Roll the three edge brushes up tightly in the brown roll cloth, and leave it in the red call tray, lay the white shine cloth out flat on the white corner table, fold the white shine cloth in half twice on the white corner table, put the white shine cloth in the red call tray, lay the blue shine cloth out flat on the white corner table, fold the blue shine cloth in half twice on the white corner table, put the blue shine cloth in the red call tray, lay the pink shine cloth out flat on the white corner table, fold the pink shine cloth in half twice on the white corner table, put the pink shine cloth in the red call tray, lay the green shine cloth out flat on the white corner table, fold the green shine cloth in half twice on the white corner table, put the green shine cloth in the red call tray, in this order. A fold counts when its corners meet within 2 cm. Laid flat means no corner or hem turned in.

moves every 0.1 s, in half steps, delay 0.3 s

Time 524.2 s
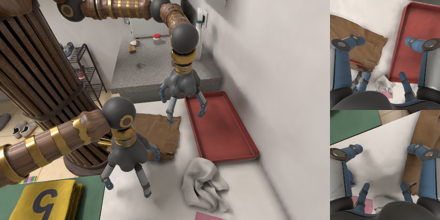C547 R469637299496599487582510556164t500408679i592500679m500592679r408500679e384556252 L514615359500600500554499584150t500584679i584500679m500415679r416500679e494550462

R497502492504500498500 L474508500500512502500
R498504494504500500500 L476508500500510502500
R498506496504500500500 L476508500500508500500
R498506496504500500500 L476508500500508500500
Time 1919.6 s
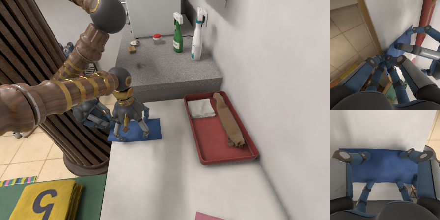C547 R460643352499600501423499563114t500433679i567500679m500567679r434500678e415527271 L428644360575564482561446558001t500511681i512498683m500490683r490501681e455533386

Re475562488
Re475566492
Re475564494
Re476562496
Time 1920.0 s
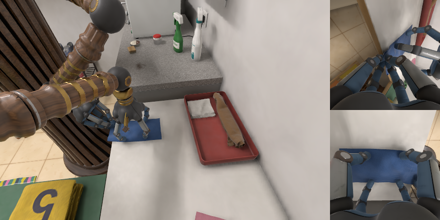C547 R460643352499600500423499563114t500433679i567500679m500567679r434500678e412535269 L428644360575564482561446558001t500511681i511498683m500490683r490501681e454533385

Rt500500499e476560498
Re476562502
Ri500499500
hold
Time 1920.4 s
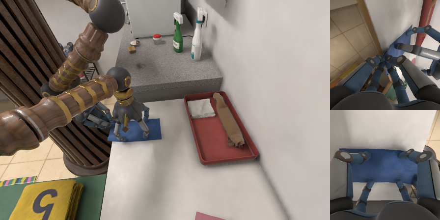C547 R460643352500600500423499563114t500433679i567500679m500567679r434500678e406547267 L428644360575564482561446558001t500511681i511498683m500490683r490501681e454533385

hold
hold
R498494502i499500500m500499500r501500500
R498486500t500507500i489500499m500489499r511500500
R498480500t500514498i479500496m500479496r521500497
